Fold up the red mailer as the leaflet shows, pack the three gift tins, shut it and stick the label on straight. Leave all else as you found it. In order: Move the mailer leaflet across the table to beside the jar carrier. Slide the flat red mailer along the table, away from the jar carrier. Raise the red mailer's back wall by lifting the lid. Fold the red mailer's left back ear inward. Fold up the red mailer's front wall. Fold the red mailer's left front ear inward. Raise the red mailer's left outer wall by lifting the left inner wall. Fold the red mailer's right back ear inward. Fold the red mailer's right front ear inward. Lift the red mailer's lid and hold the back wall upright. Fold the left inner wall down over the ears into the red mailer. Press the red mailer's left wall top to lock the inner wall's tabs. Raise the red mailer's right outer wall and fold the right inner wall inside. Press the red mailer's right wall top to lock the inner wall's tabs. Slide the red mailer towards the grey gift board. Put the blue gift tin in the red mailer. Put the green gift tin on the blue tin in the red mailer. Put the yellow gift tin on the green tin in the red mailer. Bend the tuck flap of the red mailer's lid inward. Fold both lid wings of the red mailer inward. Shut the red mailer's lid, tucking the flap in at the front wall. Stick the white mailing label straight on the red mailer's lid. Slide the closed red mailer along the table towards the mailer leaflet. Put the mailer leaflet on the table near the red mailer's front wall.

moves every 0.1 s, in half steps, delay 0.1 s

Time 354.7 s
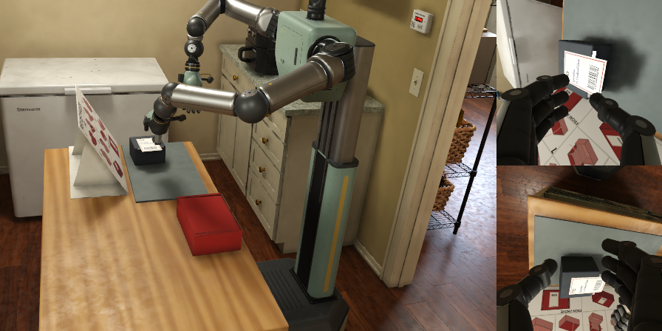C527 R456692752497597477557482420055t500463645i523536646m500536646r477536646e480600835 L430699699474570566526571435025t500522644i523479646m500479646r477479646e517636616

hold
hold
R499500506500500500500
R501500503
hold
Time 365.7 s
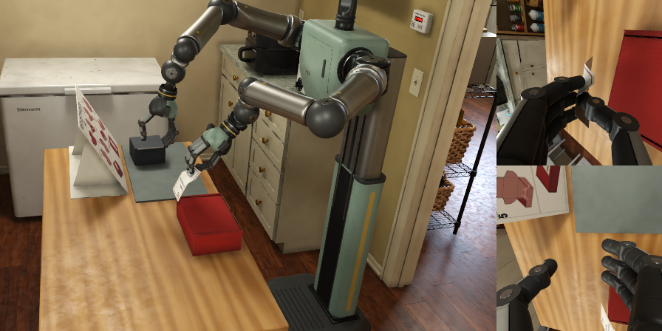C527 R439683650477597492592525532055t500463645i523536646m500536646r477536646e488588719 L476685604437574478570567524000t500506644i523498645m500492646r477496645e564619559

B482560501
B483558501
B485551501
B487545501
B489538500
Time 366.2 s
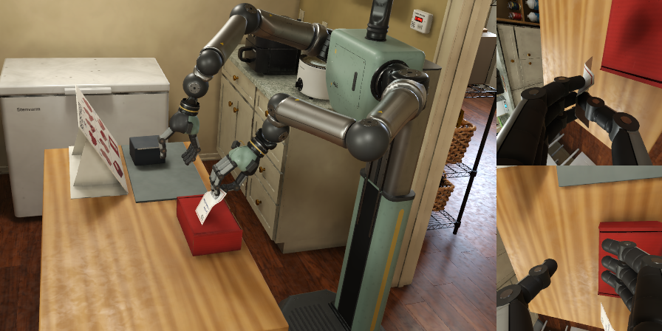C527 R460683621477597492591525532055t500463645i523536646m500536646r477536646e507588691 L497685576437574478570567525000t500506644i523498645m500492646r477496645e583619533

B491530500
Li500501500m500509496r500501500 B494520500
B497510501
hold
hold
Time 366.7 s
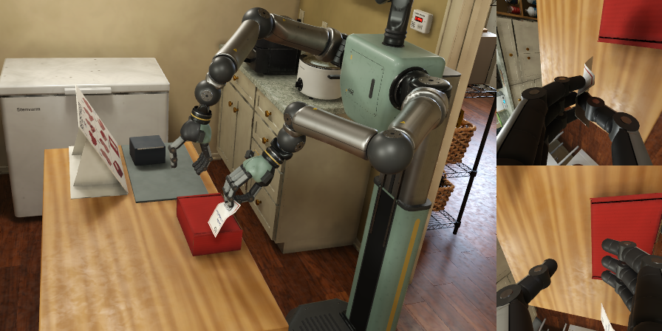C527 R468683609477597492591525532055t500463645i523536646m500536646r477536646e516588679 L505685564437574478570567525000t500506644i523498645m500492646r477497645e592619521

hold
hold
hold
R504496500 L501508518496500514500
L494520539490500528500
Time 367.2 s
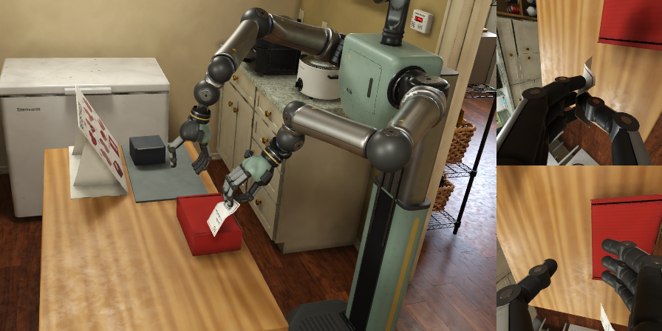C527 R468683610477597492591524532055t500463645i523536646m500536646r477536646e516588679 L505685565437575478570567525000t500506644i523498645m500492646r477497645e592619521

R499500506 L492524549488500532500e492540509
L492522549488500532500e488512508
L495522548490500528500e462470516
L495522546493500527500e431434538
L490520552491500525500e402434571
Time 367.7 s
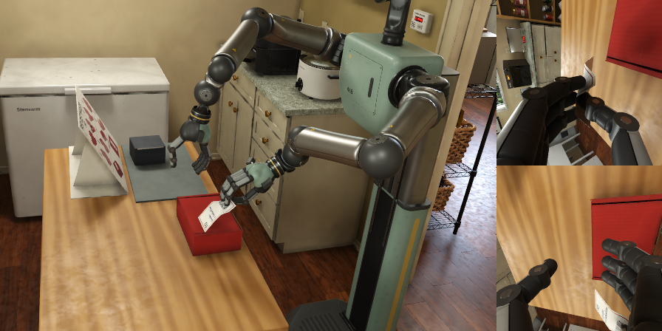C527 R467683610477597492591524532055t500463645i523536646m500536646r477536646e516588679 L502691576420553472550585517000t500506644i523498645m500492646r477497645e587623524

L483524569491500525500e391470595
L475526592492500523500e405516603
L474528600495500515500e433554589
L472524599498500510500
L469522598498500506500
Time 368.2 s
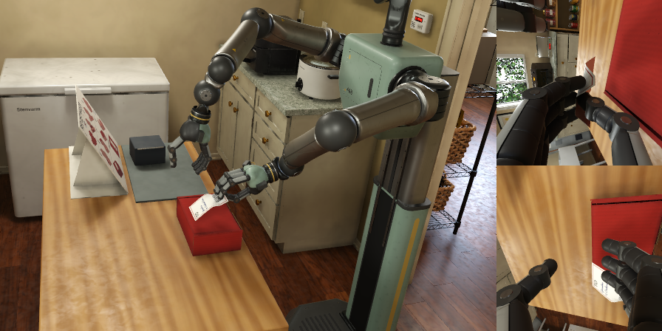C527 R467683610477597492591524532055t500463645i523536646m500536646r477536646e516588679 L496697595411533469531594511000t500506644i523498645m500492646r477497645e564621546

R509502500501500498500 L475524578
R519510497502500494500 L491532540
R525518493504500491500 L507536514
R527520492505500489500 L519536506
R527520492506500487500 L530534506
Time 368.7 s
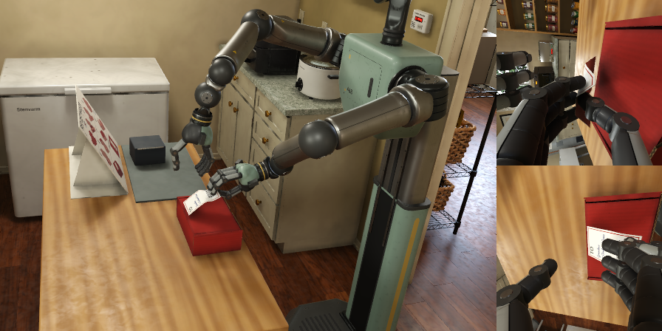C527 R470685610481598493592520533055t500463645i523536646m500536646r477536646e516590677 L491706612410531468529595510000t500506644i523498645m500492646r477497645e558633560

R528520495506500487500 L536530511
R523516497502500490500 L532522512
R511506500 L517510507
L506500502
R504498502
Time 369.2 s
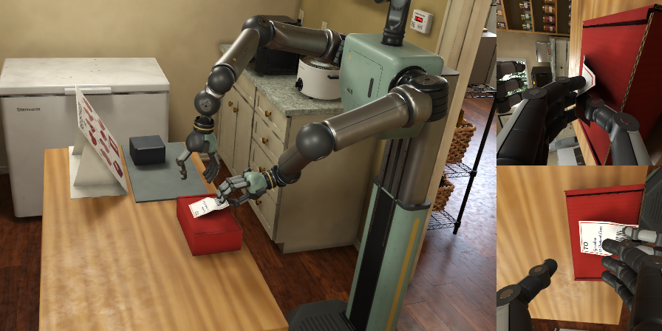C527 R476690608490599496594511533055t500463645i523536646m500536646r477536646e517593673 L498713614410531468529595510000t500506644i523498645m500492646r477497645e557636564

hold
R497510497 L500498500
R481538489 L496498500
R470562485 L491498500
R468570484 L489500500
